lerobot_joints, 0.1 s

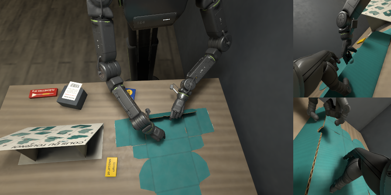R joints 27 10 -32 63 46 -52 -41, 546 -60 12, 0 0 -100, 58 81 0, 56, tips 10 -7 104, 11 86 105, 5 36 61, -8 34 54, -18 33 48. L joints 23 36 -67 94 -34 -17 76, 478 34 63, 41 -32 -86, -67 53 -52, 31, tips 13 -10 91, 13 -70 91, 5 -37 63, -8 -34 56, -18 -33 50. Torso joints 850. Base. Camera 675 -186 829, -41 13 -90, 23 97 4
{"right_j1.pos": 27.4, "right_j2.pos": 10.0, "right_j3.pos": -32.2, "right_j4.pos": 62.7, "right_j5.pos": 45.5, "right_j6.pos": -52.1, "right_j7.pos": -40.7, "right_grip.pos": 69, "right_thumb_x.pos": 10.3, "right_thumb_y.pos": -7.5, "right_thumb_z.pos": 104.0, "right_index_x.pos": 11.0, "right_index_y.pos": 85.6, "right_index_z.pos": 104.8, "right_middle_x.pos": 5.0, "right_middle_y.pos": 36.5, "right_middle_z.pos": 60.5, "right_ring_x.pos": -7.9, "right_ring_y.pos": 33.8, "right_ring_z.pos": 53.6, "right_little_x.pos": -18.2, "right_little_y.pos": 33.2, "right_little_z.pos": 48.2, "left_j1.pos": 22.8, "left_j2.pos": 35.6, "left_j3.pos": -67.5, "left_j4.pos": 94.4, "left_j5.pos": -34.1, "left_j6.pos": -17.3, "left_j7.pos": 76.1, "left_grip.pos": 38, "left_thumb_x.pos": 12.7, "left_thumb_y.pos": -9.8, "left_thumb_z.pos": 90.7, "left_index_x.pos": 12.7, "left_index_y.pos": -69.6, "left_index_z.pos": 91.3, "left_middle_x.pos": 5.2, "left_middle_y.pos": -36.7, "left_middle_z.pos": 62.6, "left_ring_x.pos": -8.5, "left_ring_y.pos": -33.6, "left_ring_z.pos": 55.9, "left_little_x.pos": -18.1, "left_little_y.pos": -32.8, "left_little_z.pos": 50.4, "t1.pos": 850.5, "forward.pos": 0.0, "left.pos": 0.0, "turn_left.pos": 0.0}

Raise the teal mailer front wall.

{"right_j1.pos": 27.5, "right_j2.pos": 9.7, "right_j3.pos": -32.3, "right_j4.pos": 60.9, "right_j5.pos": 46.3, "right_j6.pos": -51.4, "right_j7.pos": -42.0, "right_grip.pos": 51, "right_thumb_x.pos": 13.2, "right_thumb_y.pos": -3.7, "right_thumb_z.pos": 104.9, "right_index_x.pos": 12.9, "right_index_y.pos": 81.8, "right_index_z.pos": 105.9, "right_middle_x.pos": 5.0, "right_middle_y.pos": 36.5, "right_middle_z.pos": 59.3, "right_ring_x.pos": -8.0, "right_ring_y.pos": 33.8, "right_ring_z.pos": 53.1, "right_little_x.pos": -18.1, "right_little_y.pos": 33.2, "right_little_z.pos": 48.3, "left_j1.pos": 39.1, "left_j2.pos": 33.7, "left_j3.pos": -84.0, "left_j4.pos": 84.1, "left_j5.pos": -18.7, "left_j6.pos": -12.0, "left_j7.pos": 72.6, "left_grip.pos": 38, "left_thumb_x.pos": 12.1, "left_thumb_y.pos": -9.7, "left_thumb_z.pos": 90.1, "left_index_x.pos": 12.3, "left_index_y.pos": -69.6, "left_index_z.pos": 91.2, "left_middle_x.pos": 5.2, "left_middle_y.pos": -36.7, "left_middle_z.pos": 62.7, "left_ring_x.pos": -8.7, "left_ring_y.pos": -33.6, "left_ring_z.pos": 56.2, "left_little_x.pos": -17.6, "left_little_y.pos": -32.8, "left_little_z.pos": 50.8, "t1.pos": 849.7, "forward.pos": 0.0, "left.pos": 0.0, "turn_left.pos": 0.0}
